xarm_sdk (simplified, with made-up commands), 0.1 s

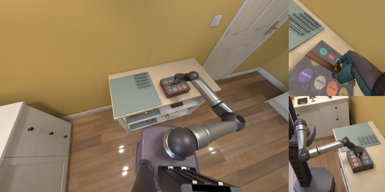R 604 -117 93, 4 -1 -100, 94 34 3, 8, tips 16 31 124, 16 63 125, 7 45 63, -10 43 56, -22 41 51. Base. Camera 10 155 812, 51 2 -86, 4 -100 0
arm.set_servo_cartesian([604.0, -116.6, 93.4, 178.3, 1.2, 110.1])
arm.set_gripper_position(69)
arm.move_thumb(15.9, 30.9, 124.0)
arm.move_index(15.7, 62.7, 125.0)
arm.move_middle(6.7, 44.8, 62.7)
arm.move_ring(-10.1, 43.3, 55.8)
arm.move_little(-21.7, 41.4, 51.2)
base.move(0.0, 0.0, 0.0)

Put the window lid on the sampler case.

arm.set_servo_cartesian([603.7, -116.4, 89.4, 178.3, 1.2, 110.1])
arm.set_gripper_position(0)
arm.move_thumb(15.8, 33.0, 123.5)
arm.move_index(15.7, 59.7, 124.5)
arm.move_ring(-10.4, 42.7, 55.9)
arm.move_little(-21.2, 41.2, 51.5)
base.move(-0.1, -0.1, 0.0)
